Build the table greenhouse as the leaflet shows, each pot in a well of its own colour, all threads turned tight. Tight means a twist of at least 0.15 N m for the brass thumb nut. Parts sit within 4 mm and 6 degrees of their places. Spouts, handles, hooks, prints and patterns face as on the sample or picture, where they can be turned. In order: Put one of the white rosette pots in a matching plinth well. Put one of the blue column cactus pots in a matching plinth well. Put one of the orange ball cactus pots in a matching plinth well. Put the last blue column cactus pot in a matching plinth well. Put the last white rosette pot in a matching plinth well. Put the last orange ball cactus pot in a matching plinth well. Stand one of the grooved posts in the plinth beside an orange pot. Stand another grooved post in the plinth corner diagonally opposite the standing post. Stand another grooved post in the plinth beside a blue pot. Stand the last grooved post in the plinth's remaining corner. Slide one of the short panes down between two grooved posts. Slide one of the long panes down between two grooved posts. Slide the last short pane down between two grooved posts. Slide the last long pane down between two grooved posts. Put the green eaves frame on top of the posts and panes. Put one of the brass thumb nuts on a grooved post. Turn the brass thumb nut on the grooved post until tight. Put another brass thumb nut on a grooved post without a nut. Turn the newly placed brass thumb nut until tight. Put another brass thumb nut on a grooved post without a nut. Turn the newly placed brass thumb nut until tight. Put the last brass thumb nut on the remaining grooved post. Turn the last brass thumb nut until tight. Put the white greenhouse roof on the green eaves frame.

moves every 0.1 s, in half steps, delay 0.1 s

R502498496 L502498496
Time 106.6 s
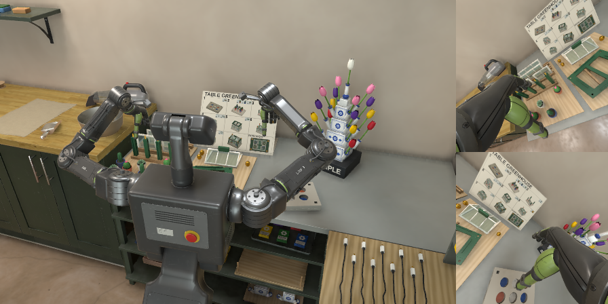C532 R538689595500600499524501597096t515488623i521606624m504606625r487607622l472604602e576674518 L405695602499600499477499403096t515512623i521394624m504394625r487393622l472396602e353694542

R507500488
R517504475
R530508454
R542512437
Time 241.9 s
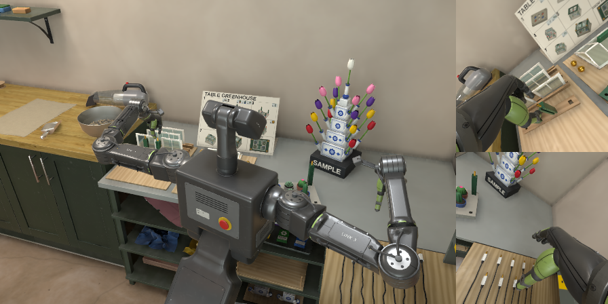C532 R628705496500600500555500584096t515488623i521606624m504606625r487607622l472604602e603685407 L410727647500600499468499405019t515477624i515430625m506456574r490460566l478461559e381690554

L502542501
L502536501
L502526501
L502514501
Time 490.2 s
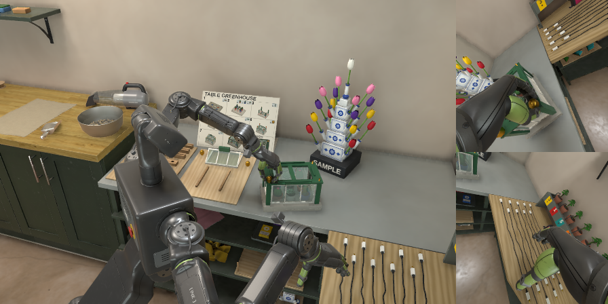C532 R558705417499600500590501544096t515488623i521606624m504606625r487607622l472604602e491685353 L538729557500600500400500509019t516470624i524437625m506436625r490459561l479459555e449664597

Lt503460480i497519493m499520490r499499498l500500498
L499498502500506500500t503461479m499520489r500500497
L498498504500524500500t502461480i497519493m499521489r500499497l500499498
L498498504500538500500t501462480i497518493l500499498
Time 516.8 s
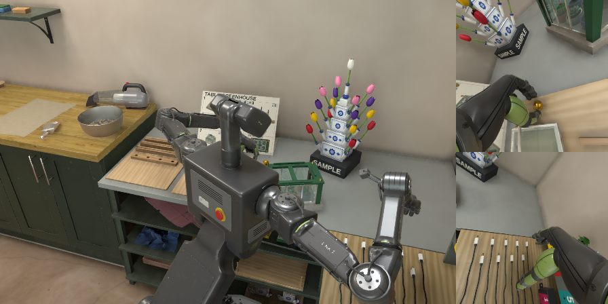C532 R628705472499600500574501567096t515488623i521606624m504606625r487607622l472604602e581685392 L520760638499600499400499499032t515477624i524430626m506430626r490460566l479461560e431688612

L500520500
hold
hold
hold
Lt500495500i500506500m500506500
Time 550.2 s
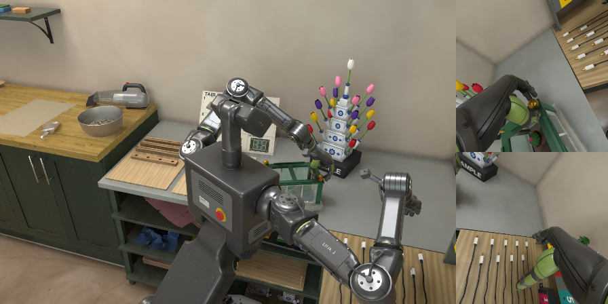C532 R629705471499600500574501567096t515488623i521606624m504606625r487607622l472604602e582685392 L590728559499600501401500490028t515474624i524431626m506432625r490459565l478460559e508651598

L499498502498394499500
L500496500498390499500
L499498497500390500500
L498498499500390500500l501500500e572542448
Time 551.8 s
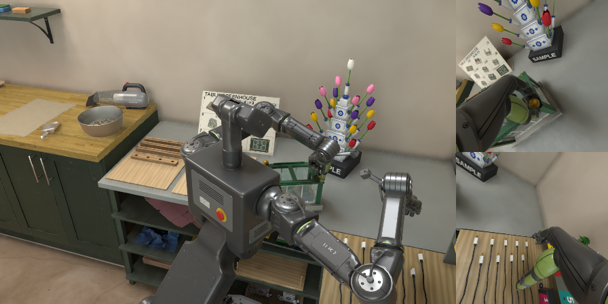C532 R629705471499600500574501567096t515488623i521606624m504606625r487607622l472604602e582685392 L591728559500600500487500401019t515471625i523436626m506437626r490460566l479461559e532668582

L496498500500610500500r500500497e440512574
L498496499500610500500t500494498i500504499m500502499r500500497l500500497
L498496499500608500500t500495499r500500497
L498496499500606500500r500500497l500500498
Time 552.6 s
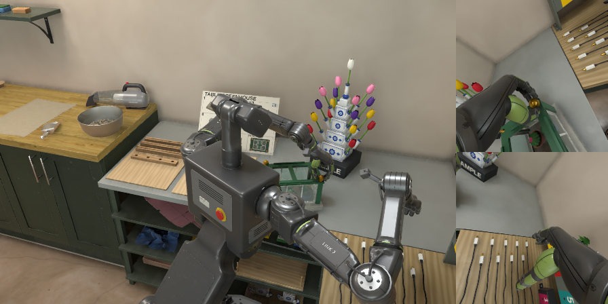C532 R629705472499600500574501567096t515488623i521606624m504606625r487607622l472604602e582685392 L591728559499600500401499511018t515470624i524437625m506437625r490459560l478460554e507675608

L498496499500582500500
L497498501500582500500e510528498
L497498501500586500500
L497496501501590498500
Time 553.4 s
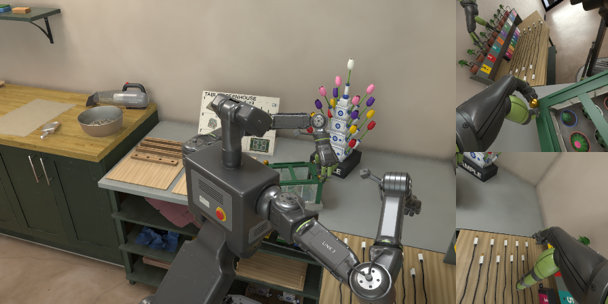C532 R629705472499600500574501567096t515488623i521606624m504606625r487607622l472604602e581684392 L591728560500600500498500600018t515470624i524437625m506438625r490459559l478460553e522688598

Re502506501 L496496498500596500500e577470411
L496496500502556501500
hold
hold
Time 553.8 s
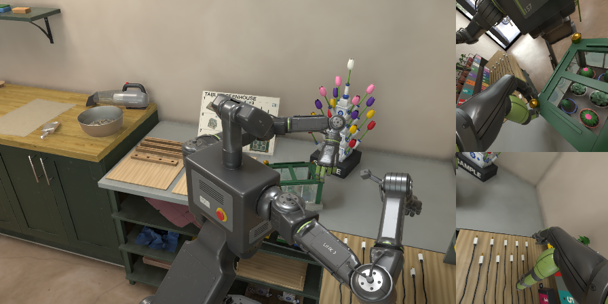C532 R629705471499600500574501567096t515488623i521606624m504606625r487607622l472604602e582685392 L591728559499600499542501591018t515470624i524437625m506438625r490459559l478460553e532684586

Lt500495499i500503499r500500501l501500501
hold
Lt501496499
L497498501501496498500t500498500i500501500m500501500
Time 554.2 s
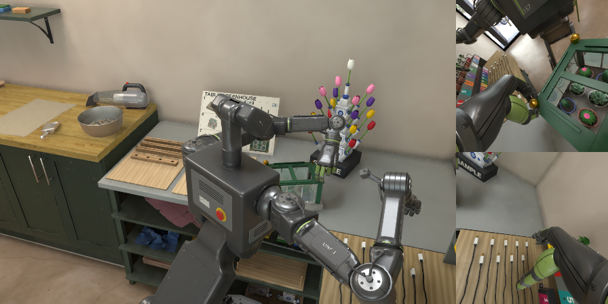C532 R629705472499600500574501567096t515488623i521606624m504606625r487607622l472604602e582685392 L591728560499600500542500591018t515470624i524437625m506438625r490459560l479460554e532684586

L497498501501490498500t500501500i500499500m500499500r500500499l500500499
L495498502500458500500t500503500i500497500m500497500
L496498500500420500500t500504500i499495500m500495500e441502573
L495496502500398500500t500504500
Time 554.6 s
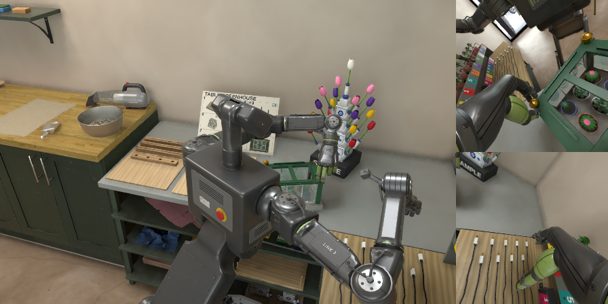C532 R629705471499600500574501567096t515488623i521606624m504606625r487607622l472604602e582685392 L591728560500600501521499598022t515472625i524435625m506436625r490459559l478460553e529685590

L496496500498390499500t500502500i500498500m500497500r500500502l500500502e413484576
L496500498498394499500r500502503l501502503
L497496497499402497500r500502503l501502503e438454539
L497494497499410497500r500501503l501501503
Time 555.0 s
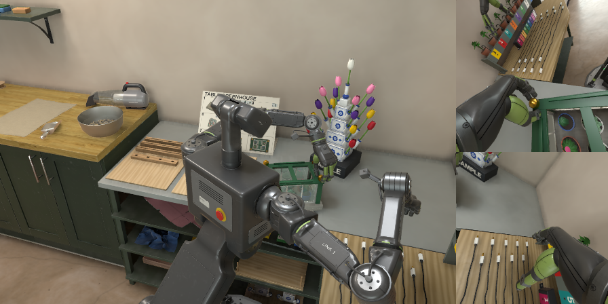C532 R628705472499600500574501567096t515488623i521606624m504606625r487607622l472604602e582685392 L591728560500600501439499579028t515475625i524432625m506432625r490460562l479461556e509679607

L496498498498420499500e467428506
L496500498498426499500r500500502
L498496499498428499500r500500502l500500501
L497496497498430499500l500500501
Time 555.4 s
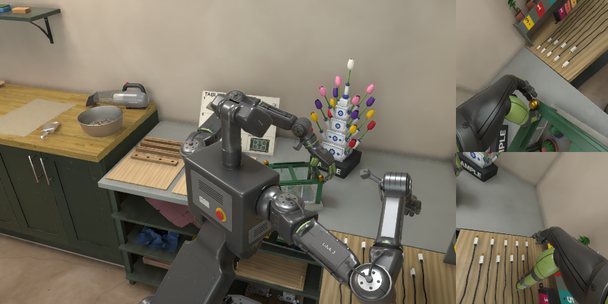C532 R629705472499600500574501567096t515488623i521606624m504606625r487607622l472604602e582685392 L591728559500600500406500534029t515475625i524432625m506432625r490461564l479461558e504664607

L496498498500428500500l500500501e513478484
L498498499500424500500r500499501e525518491
L499498502498410499500e542516479
L499498502498398499500
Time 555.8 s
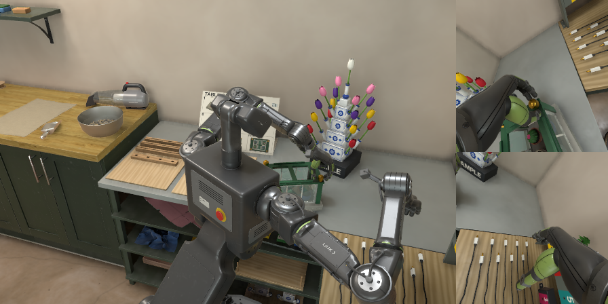C532 R628705472499600500574501567096t515488623i521606624m504606625r487607622l472604602e582685392 L590728559499600500403499477029t515475625i524432625m506432625r490460566l478461559e509662603

L500498500500392500500
L498498499500390500500e575488425
L498498499500390500500
L497498501500388500500e572534433
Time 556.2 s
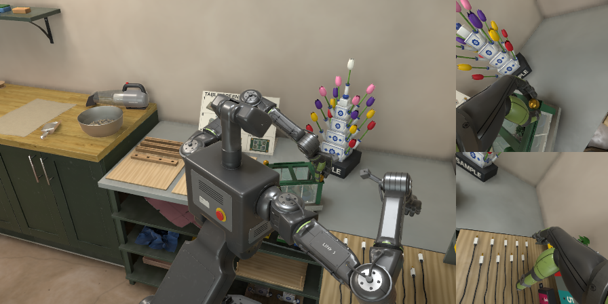C532 R629705471499600500574501567096t515488623i521606624m504606625r487607622l472604602e582685392 L591728559500600500449500414029t515475625i524432625m506432625r490460566l478461559e523660589

L497498501499390502500e566560441
L496500500499400502500
L496500498499440502500
L496498498500482500500
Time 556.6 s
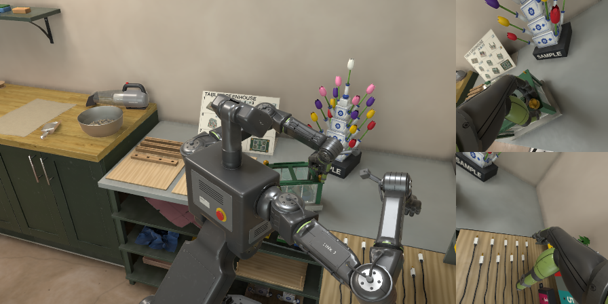C532 R629705472499600500574501567096t515488623i521606624m504606625r487607622l472604602e582685392 L591728559500600500512500401029t515475625i524432625m506432625r490460566l478461559e533669581

L496498500
L496498500500500500500
L497498501
L498500499500502500500t500494500i500505500m500505500
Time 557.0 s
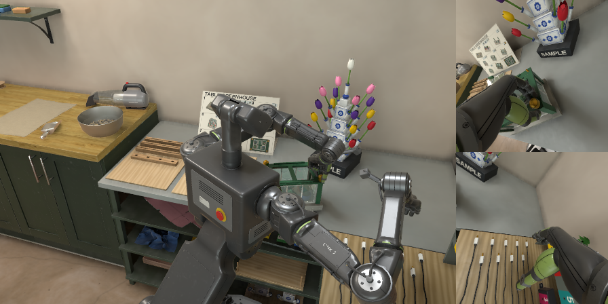C532 R628705472499600500574501567096t515488623i521606624m504606625r487607622l472604602e582685392 L591728559500600500515500401029t515475625i524432625m506432625r490460566l478461559e534670579

L498500499500506500500
L497500501500520500500t500495500i500505500m500505500
L497498501500558500500t500496499i499502499m500501499
L497498501500592500500t500495498i499502499m500501499r500500497l501499498e460496559
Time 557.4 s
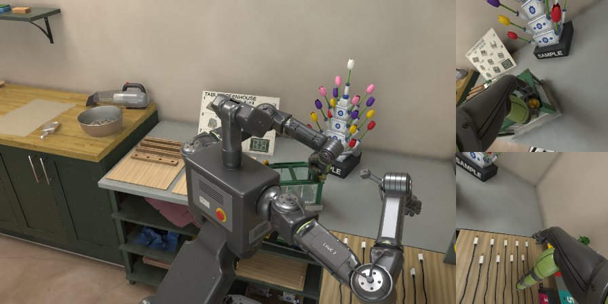C532 R629705471499600500574501567096t515488623i521606624m504606625r487607622l472604602e582685392 L591728559499600500494500400019t515470625i524437625m506436625r490460566l478461559e532669582

L496498500501606498500
L496498500499608497500t500495499i500503500m500503500r500500497l501500497
L497496501500610500500m500504499r500500497l500500498
L498496499500608500500l500500498
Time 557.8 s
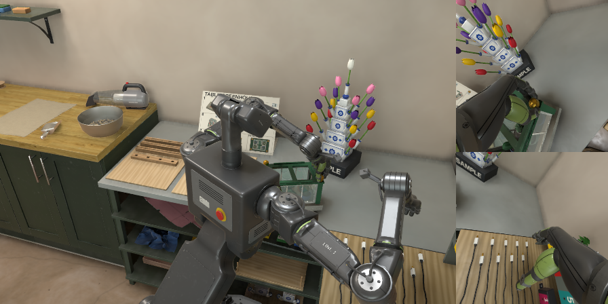C532 R628705472499600500574501567096t515488623i521606624m504606625r487607622l472604602e582685392 L591728559500600500431500428018t515469624i524437625m506436625r490460563l479461557e522669595

L498498499500606500500r500499498l500499498
L498498499500604500500
L498498499500596500500
L500496500500586500500t500494498r500499498l500499499e474524519
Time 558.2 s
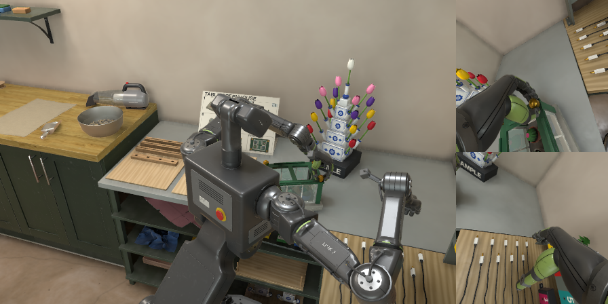C532 R628705472499600500574501567096t515488623i521606624m504606625r487607622l472604602e582685392 L591729559499600501400499497018t515469624i524437626m506436625r490459560l479460554e508674607

L499496502500582500500
L499496502499580497500
L497498501499580497500e510530498
L497498501500584500500
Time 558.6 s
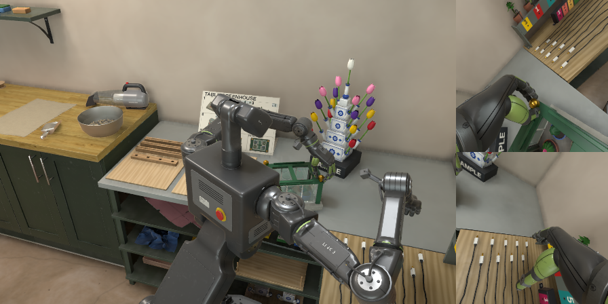C532 R629705472499600500574501567096t515488623i521606624m504606625r487607622l472604602e581685392 L591729559500600500421500561018t516469624i524437626m506437625r490458559l478459553e506682610

L497498501502592501500
L497498501500598500500
L497498501501604498500e574512444
L498498499501608498500
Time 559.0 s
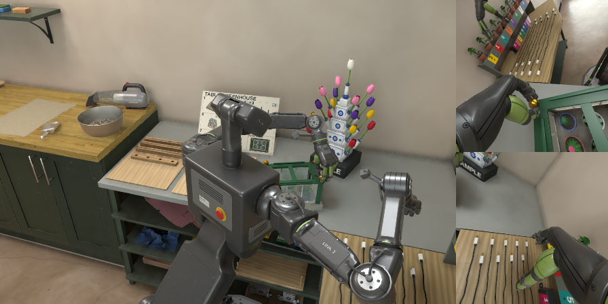C532 R629705472499600500574501567096t515488623i521606624m504606625r487607622l472604602e581685392 L591729560500600500480500598018t516469624i524437626m506437625r490458559l478459553e518688601

Re500500500 L498498499501610498500t499495499e589484408
L498496499500594500500e573474409
L497496501502552501500
L496496500
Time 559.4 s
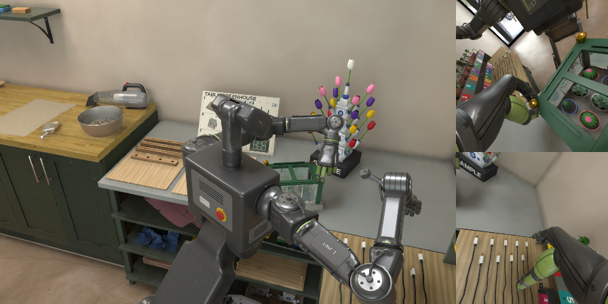C532 R629705471499600500574501567096t515488623i521606624m504606625r487607622l472604602e582685392 L592728559499600499541501591018t516470624i524438626m506437625r490458559l478459553e532685586

L495496502503502499500
Lt498495499i500501499m500501500
Lr500500501
L497498501503498499500t499497500i500501500
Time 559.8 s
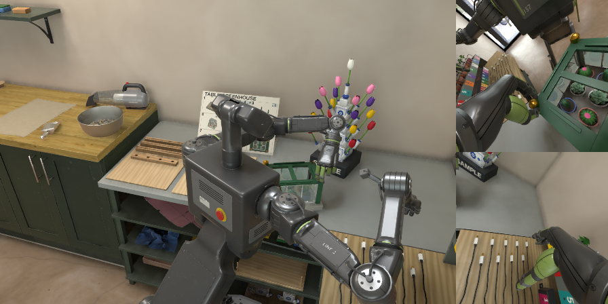C532 R628705472499600500574501567096t515488623i521606624m504606625r487607622l472604602e582685392 L591728560500600499542501591018t515470624i524438625m506436625r490458559l478459553e532685586

L499498502502492501500t501500500i500500501m500501500r500500499
L499498502500472500500t501502500i500498501m500499500r500500499
L499498502501434498500t500504500i500496500m500497500e449500563
L497498503501404498500t500504499i500496499m500496499
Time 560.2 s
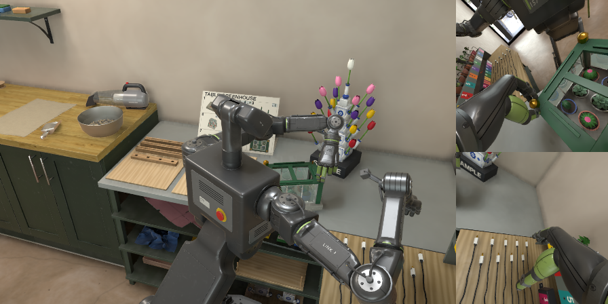C532 R629705471499600500574501567096t515488623i521606624m504606625r487607622l472604602e582685392 L592728560500600500527500596021t516471625i524436626m506436626r490458559l478459553e531685588

L495496502498394499500t500503500e418492580
L494498498498392499500i500497500r500500502l500500502
L495496496498398499500r500501505e432460547
L497498497499408497500i500499500l500500503e447438527
